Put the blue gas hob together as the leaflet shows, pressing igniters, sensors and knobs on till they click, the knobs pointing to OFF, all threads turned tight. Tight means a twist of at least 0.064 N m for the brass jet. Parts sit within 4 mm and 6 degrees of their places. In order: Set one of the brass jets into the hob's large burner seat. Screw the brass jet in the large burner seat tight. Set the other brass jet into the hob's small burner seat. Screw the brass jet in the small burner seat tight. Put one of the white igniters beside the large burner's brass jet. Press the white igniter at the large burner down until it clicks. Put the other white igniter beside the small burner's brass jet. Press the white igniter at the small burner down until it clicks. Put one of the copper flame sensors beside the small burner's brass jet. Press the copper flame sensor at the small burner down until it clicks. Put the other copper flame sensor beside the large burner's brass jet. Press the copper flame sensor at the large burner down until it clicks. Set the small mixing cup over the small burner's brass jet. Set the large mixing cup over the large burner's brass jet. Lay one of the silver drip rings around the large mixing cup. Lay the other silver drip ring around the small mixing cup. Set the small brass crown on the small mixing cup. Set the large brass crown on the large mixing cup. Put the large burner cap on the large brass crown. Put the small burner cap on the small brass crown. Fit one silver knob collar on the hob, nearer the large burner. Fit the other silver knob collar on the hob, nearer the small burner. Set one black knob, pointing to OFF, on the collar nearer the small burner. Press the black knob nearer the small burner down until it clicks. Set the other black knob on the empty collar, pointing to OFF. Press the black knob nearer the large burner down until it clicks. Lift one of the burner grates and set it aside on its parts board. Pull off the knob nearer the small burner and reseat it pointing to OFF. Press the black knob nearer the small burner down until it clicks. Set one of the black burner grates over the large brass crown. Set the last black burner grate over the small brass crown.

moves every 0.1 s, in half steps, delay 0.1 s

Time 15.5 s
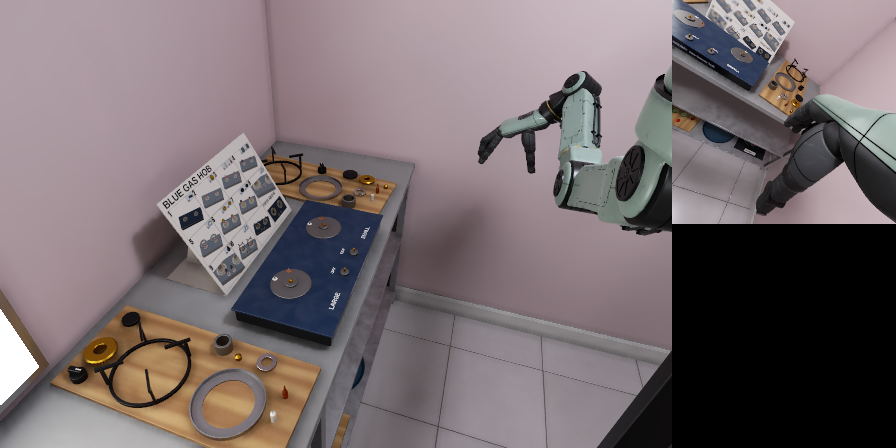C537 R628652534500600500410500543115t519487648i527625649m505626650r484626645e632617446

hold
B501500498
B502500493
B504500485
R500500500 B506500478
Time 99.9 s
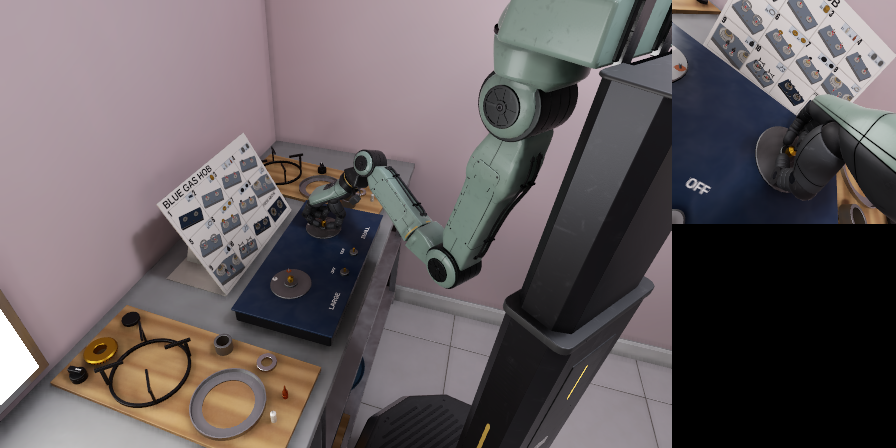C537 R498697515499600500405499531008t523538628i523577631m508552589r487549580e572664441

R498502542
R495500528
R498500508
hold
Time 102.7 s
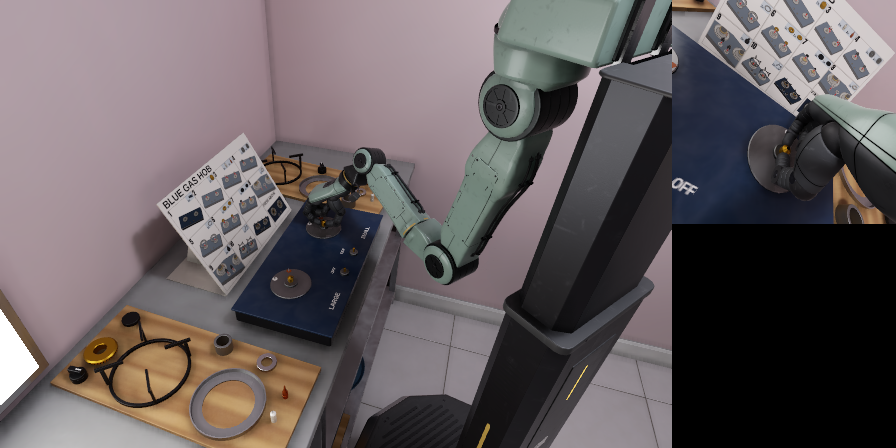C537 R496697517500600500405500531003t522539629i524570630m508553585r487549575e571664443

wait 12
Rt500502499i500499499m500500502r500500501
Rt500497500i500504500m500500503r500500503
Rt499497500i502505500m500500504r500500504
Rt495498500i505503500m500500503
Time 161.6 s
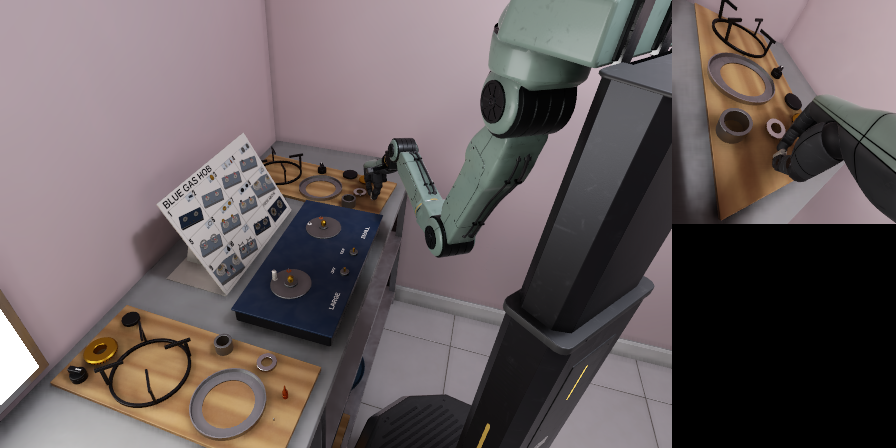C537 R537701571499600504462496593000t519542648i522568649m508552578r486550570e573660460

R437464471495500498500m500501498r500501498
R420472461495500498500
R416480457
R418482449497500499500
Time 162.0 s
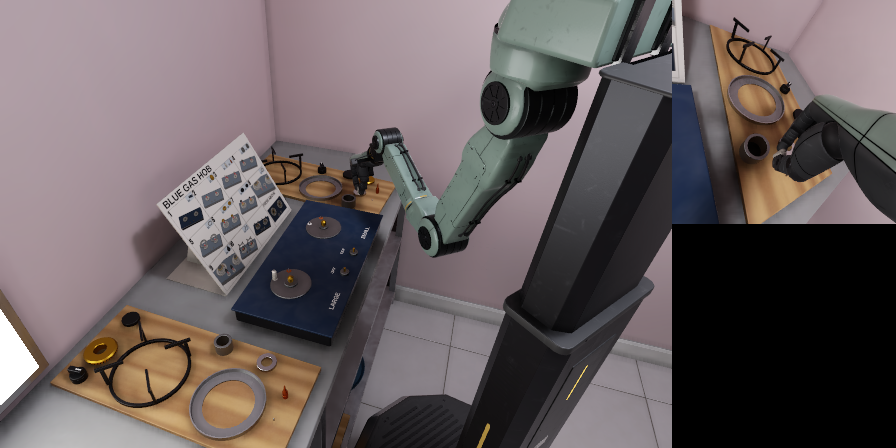C537 R522694564500600501463499593000t519542648i522568649m508553576r486551568e569659460

R422482444
R427482439
R428482434
R433482429
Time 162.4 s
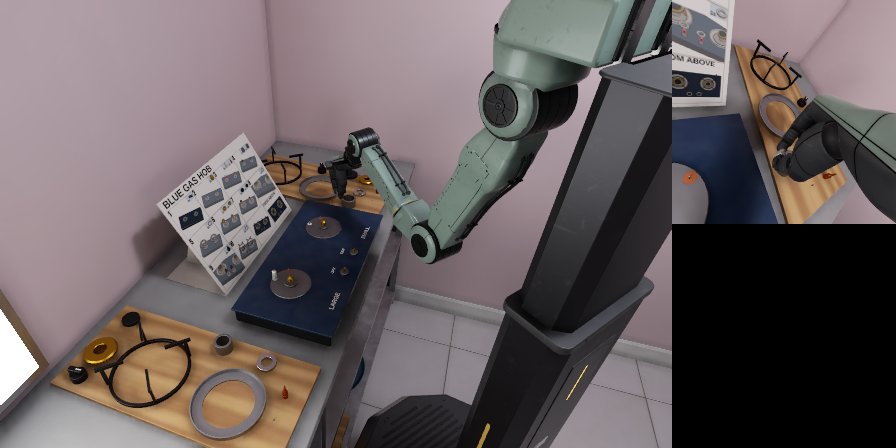C537 R505690551500600501463499593000t519542648i522568649m508553576r486551567e564660456

R440482426
R447482422500500500500
R451482417503500501500
R456482417504500503500
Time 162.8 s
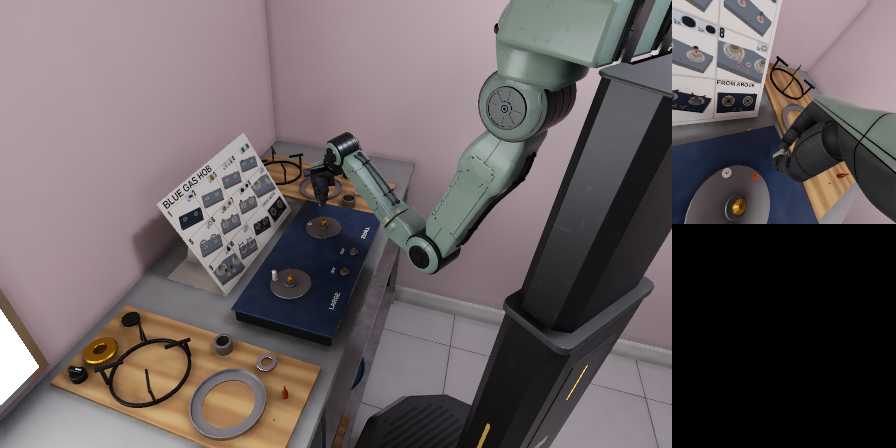C537 R491685531500600502463498593000t519542648i522568649m508553576r486551567e561662447

R463488422503498501500
R476504447
R489520476500500500500
R496518493
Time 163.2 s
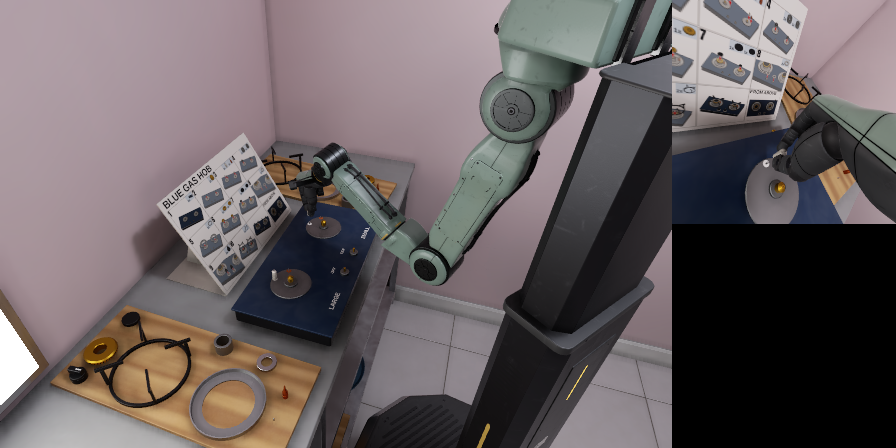C537 R485685519500600504462496593000t519542648i522568649m508553576r486551567e562663442

hold
R500500500498500501500
hold
R501502502
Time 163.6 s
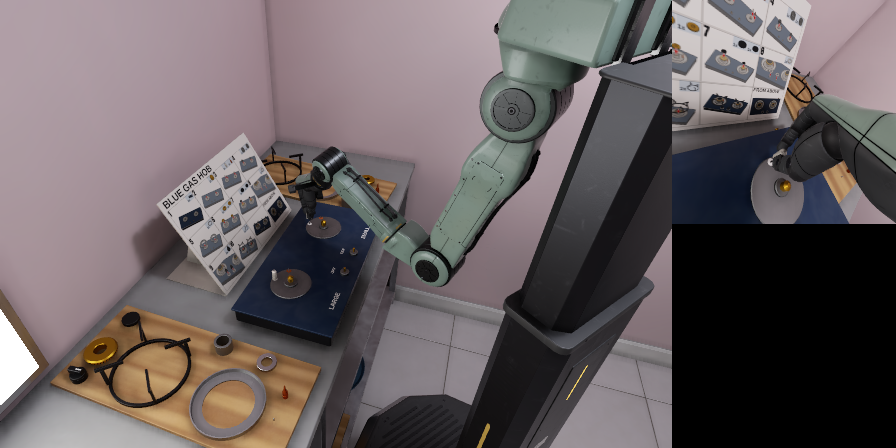C537 R485686519499600504463496593000t519542648i522568649m508553576r486551567e563663441

R504510503
R505516502501500502500
R503514501
R500512500
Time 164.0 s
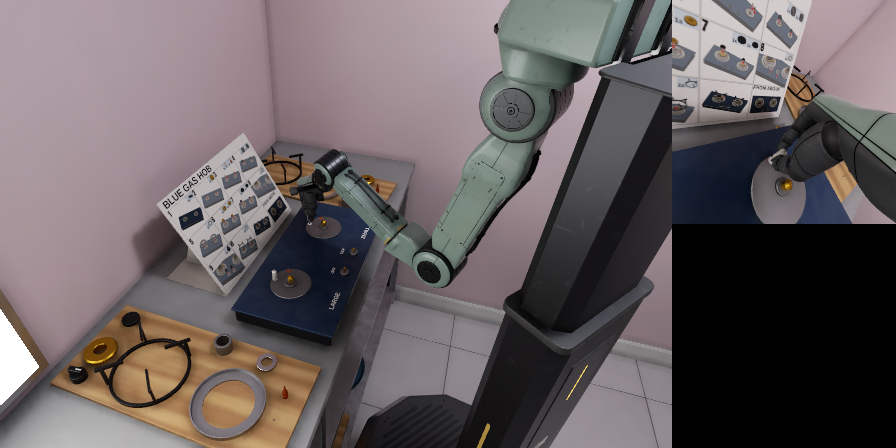C537 R485689519498600504463496593000t519542648i522568649m508553576r486551567e564663440

R500512500
R500512500
R500508500
hold
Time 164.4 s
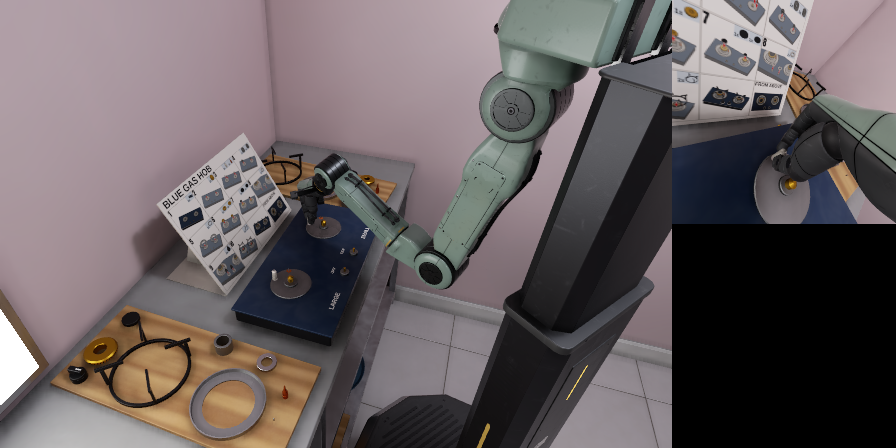C537 R485691519498600504463496593000t519542648i522568649m508553576r486551567e565663439

hold
hold
Rt502506498i501495498
Rt501500500i500499500
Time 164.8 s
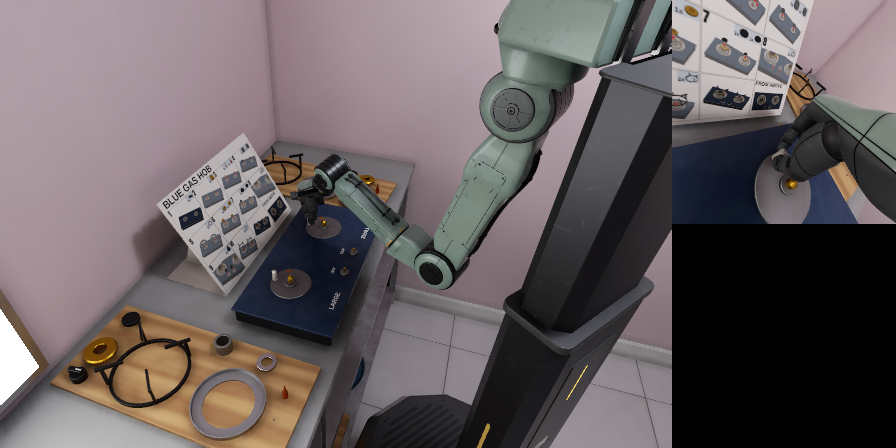C537 R485692519498600504463495593000t519542648i522568650m508553576r486551567e565663439

Rt500499500i500501500
hold
Rt500499500i500501500
hold
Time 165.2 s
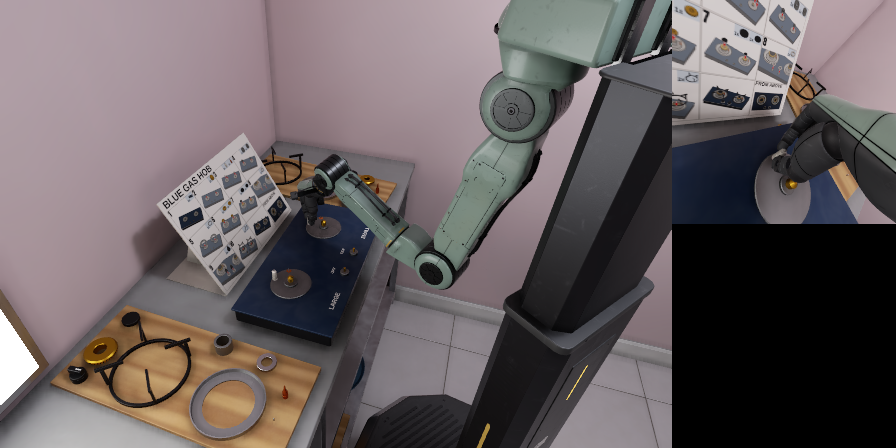C537 R485691519498600504463495593002t519540649i522570650m508553576r486551567e565663439

Rt500495500i499505500m500500501r500500501
Ri499506500m500498504r500498506
Rm500499508r500499506
Ri499503500m500499506r500499507
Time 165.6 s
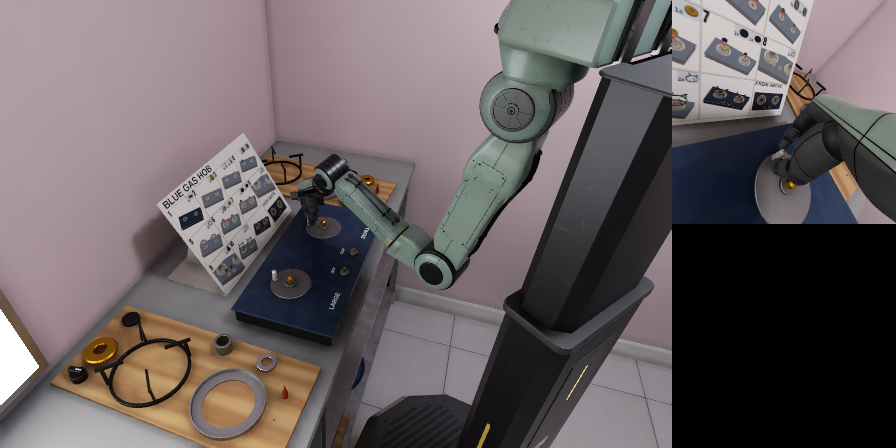C537 R485691519498600504463495593008t519536649i521575650m508552579r487549571e565663439

R500490500r500499507
R500470500m500500503
R502460499
R502462499m500500503
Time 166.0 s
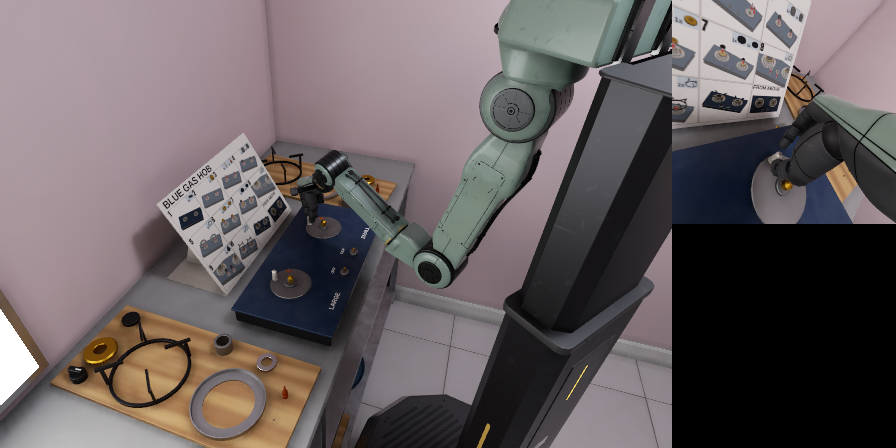C537 R485686519498600504463495593009t519536649i521577650m508551585r487548579e564663440

R502474499m500500503r500500501
hold
R500498500498500501500m500501502
Rm500501502
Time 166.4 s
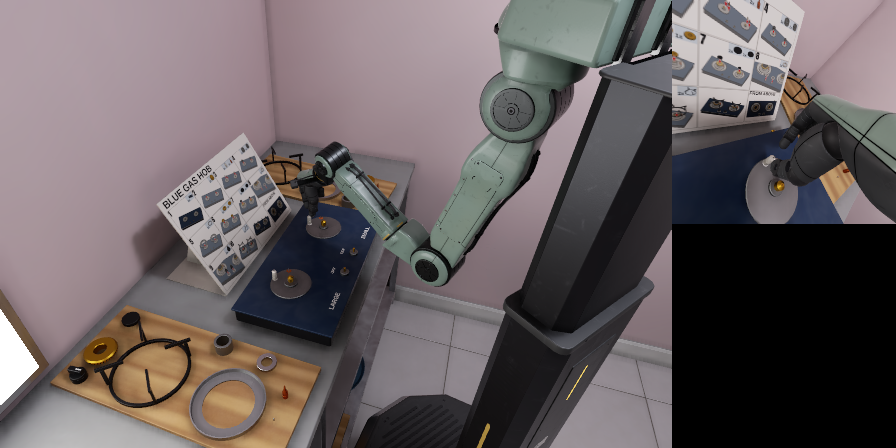C537 R486683519498600504463495593009t519536649i521577650m508551588r487548580e563663441

hold
R504500491
R511500474
R512504471
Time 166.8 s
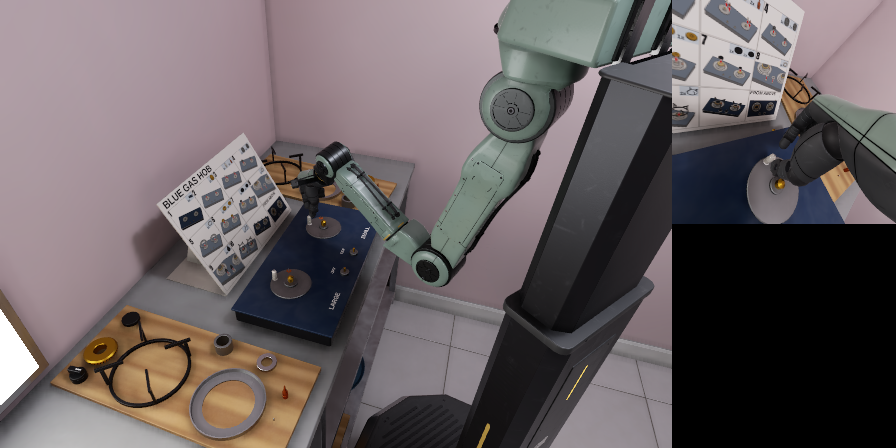C537 R487683517498600504463496593010t519536649i521577650m508552589r487548580e565663440

R505506484
R501512497
R501522502
R501524502
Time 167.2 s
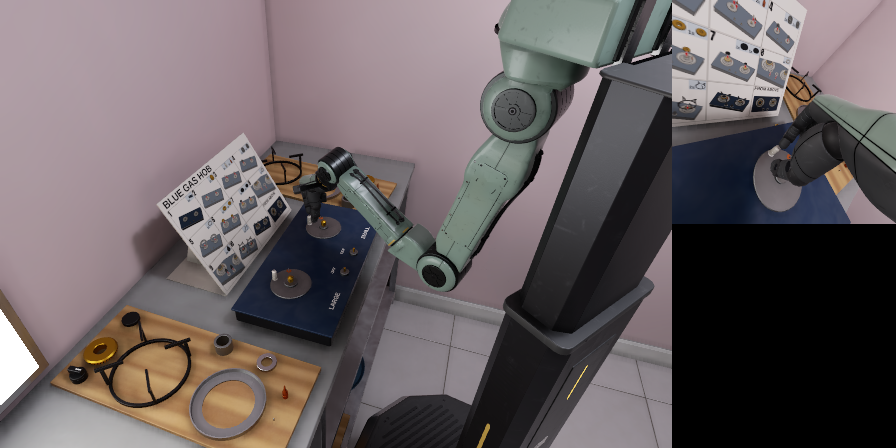C537 R487685515498600504463495593009t519536649i521575649m508552589r487548580e567664438

R502528499
R501530497i499503501
Ri499504502
R501528497i499505502
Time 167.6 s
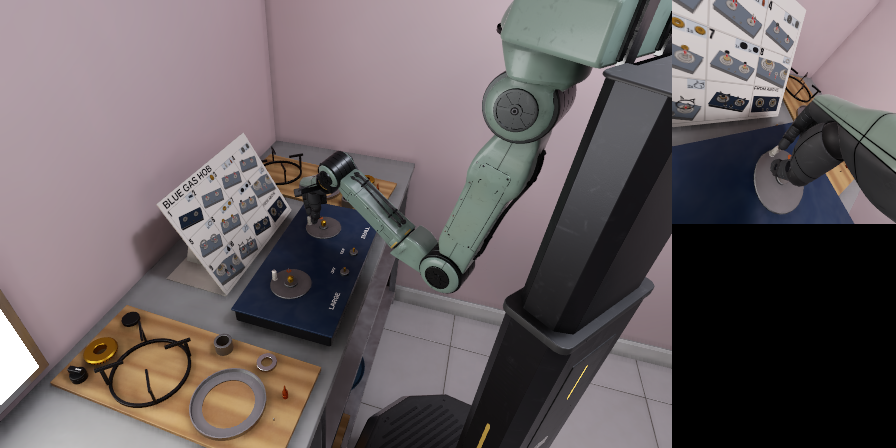C537 R487686515496600506463493593009t519536649i521574649m508552589r487548580e567664437

hold
Ri499506502
R501516497i499507502
R501492497i499507503
R514478517495500496500i499506502
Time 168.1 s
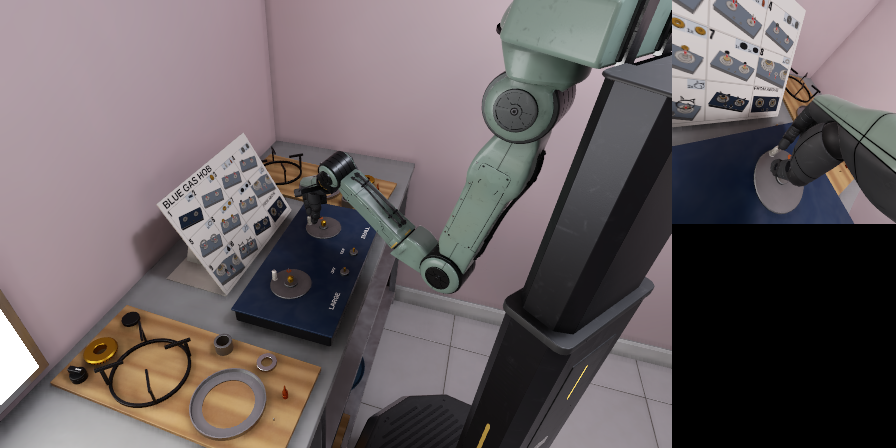C537 R488685514497600505463494593010t519536649i521577650m508552589r487548580e567664437

R537476548496502497500
R557488567495502498500i500497499
R564500577495502498500
R566506580496504497500i500497499
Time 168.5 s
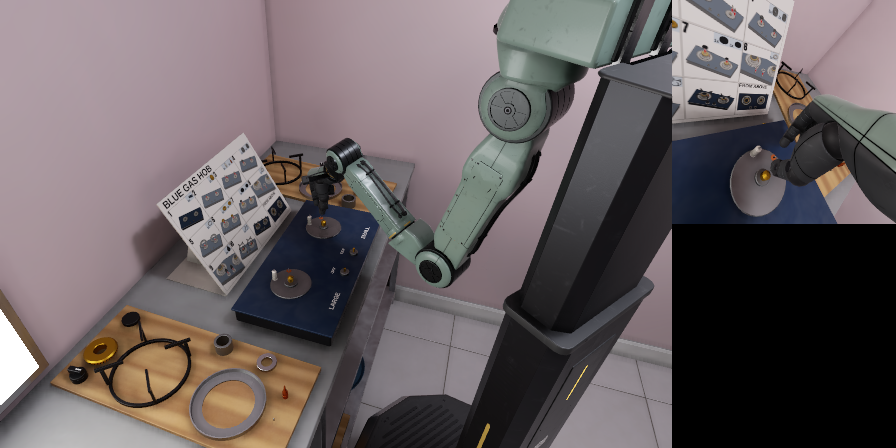C537 R495682523499600502463498593012t519536649i520580651m508552589r487548580e566663441

R564508581
R563508580500502500500
R567508578
R567508578
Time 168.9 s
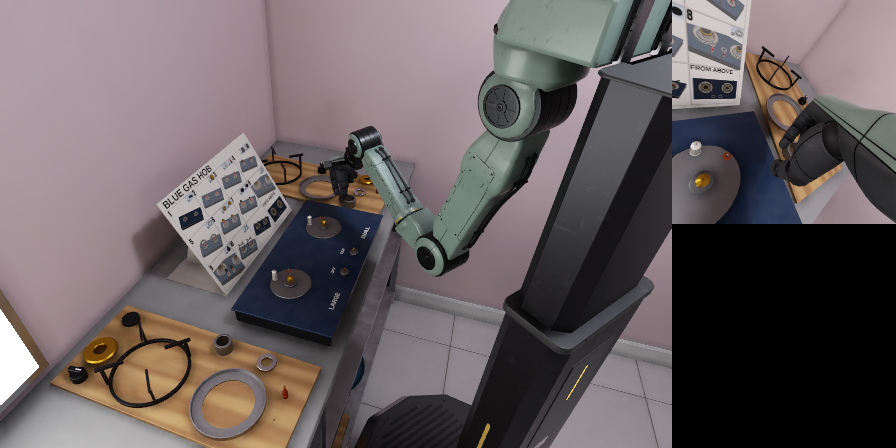C537 R511684544499600499465500594010t519535649i520577650m508552589r487548580e567662451

R566508580
R565510579
R565508579
R565506579503498501500
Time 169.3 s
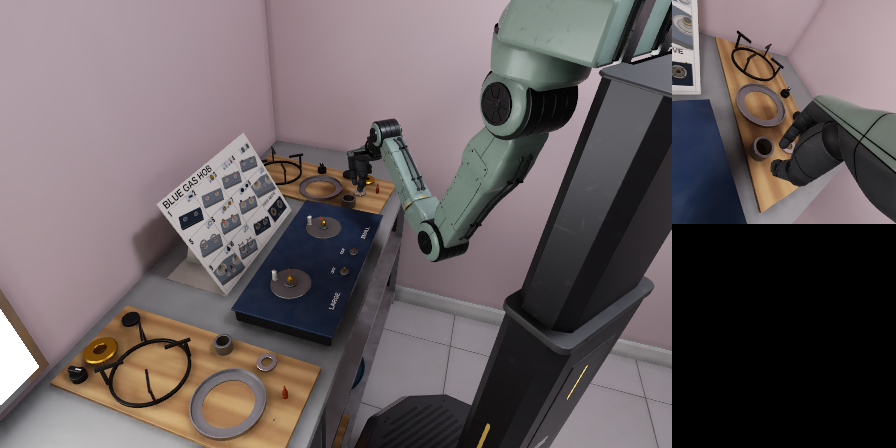C537 R524686559499600499465500594010t519535649i520577650m508552589r487548580e569660458

R565508579504498500500
R563514575505498502500
R557522569505496502500
R544530552
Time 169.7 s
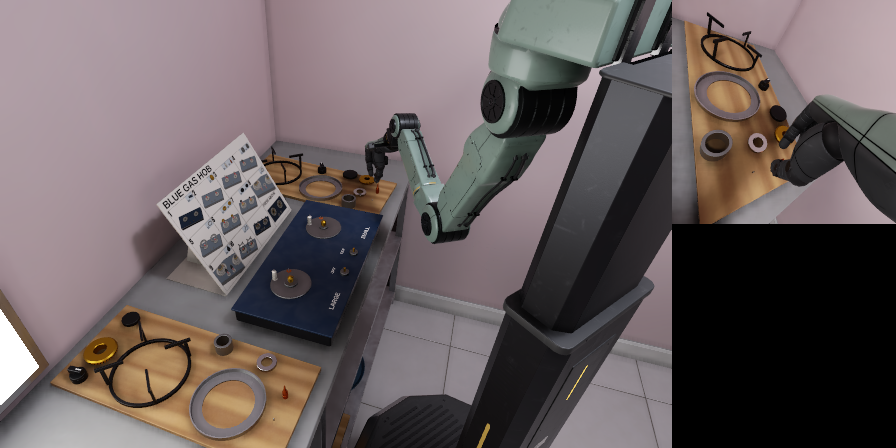C537 R541689579498600501463498593010t519535649i520577650m508552589r487548580e573655472

R520536525504500500500
R505532504
hold
hold
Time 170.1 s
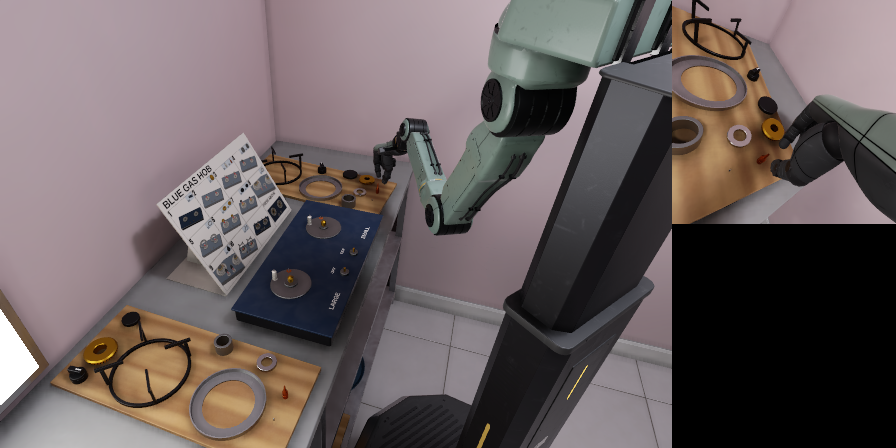C537 R545695584498600503463496593010t519535649i520577650m508552589r487548580e574654472

R498500501
hold
hold
R494514497
